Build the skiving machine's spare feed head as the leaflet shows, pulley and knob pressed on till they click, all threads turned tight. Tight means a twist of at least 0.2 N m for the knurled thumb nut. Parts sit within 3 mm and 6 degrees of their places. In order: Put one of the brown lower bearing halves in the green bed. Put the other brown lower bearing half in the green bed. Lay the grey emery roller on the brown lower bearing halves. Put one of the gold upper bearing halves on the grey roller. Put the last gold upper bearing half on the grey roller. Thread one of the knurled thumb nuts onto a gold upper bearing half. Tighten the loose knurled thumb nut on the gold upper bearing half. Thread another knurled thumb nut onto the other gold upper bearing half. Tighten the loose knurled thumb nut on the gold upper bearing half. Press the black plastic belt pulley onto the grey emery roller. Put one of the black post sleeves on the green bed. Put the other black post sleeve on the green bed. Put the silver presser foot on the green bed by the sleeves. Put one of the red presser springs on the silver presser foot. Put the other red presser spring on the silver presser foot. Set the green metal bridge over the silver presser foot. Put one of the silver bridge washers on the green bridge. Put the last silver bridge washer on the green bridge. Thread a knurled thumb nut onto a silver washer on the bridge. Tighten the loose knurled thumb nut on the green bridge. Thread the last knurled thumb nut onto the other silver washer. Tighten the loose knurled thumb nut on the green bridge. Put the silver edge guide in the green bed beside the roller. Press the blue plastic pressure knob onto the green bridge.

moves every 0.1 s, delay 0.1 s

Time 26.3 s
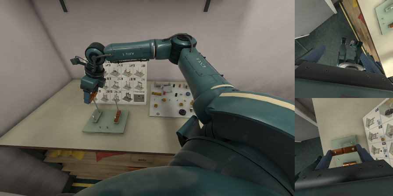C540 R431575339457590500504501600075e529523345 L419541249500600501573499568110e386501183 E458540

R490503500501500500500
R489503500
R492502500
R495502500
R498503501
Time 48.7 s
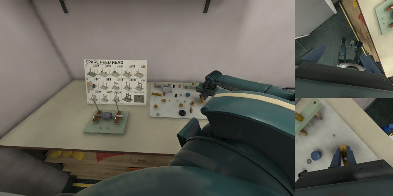C540 R592609382521591535584502446017e611548295 L419542249500600501573499568110e386501183 E458540

R445485487500496500500e495498513
R441485486500495500500e494498516
R440485485500495501500
R440485486500495501500
R440485486499495500500
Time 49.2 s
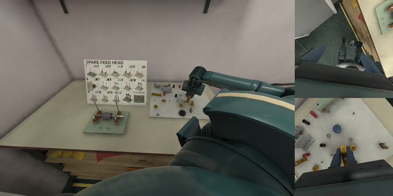C540 R561601374517591537589502454017e607546305 L419542249500600501573500568110e386502183 E458540

R440485486499494500500
R441485486500494500500
R440485485500494500500
R440485485499493501500
R441485486499493501500
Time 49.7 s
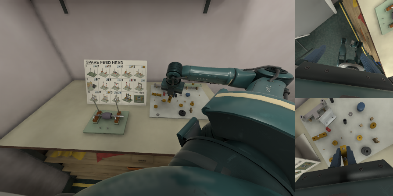C540 R529593366514591539593501464017e591540325 L419542249500600501573500568110e386502183 E458540

R440484486500493500500
R441484486500493500500e452481531
R440484485500493500500
R440484486500494500500
R441485485500494501500
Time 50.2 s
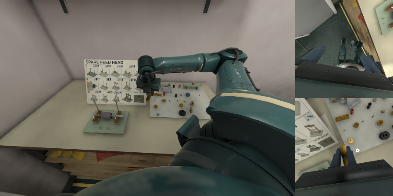C540 R496584358509591540597501477017e563530342 L419542249500600501573500568110e386501183 E458540

R440485485500494501500
R441485486500494500500e443484506
R441484486500494500500e443484501
R441484485500494501500e444487496
R442485485500495501500
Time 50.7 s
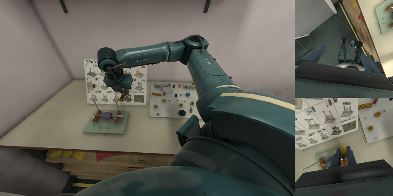C540 R463576350505591540599500487017e531522345 L419542249500600501573500568110e386502183 E458540

R441484485500495501500
R443485486500496500500
R447488487500496500500
R459501490
R472513494
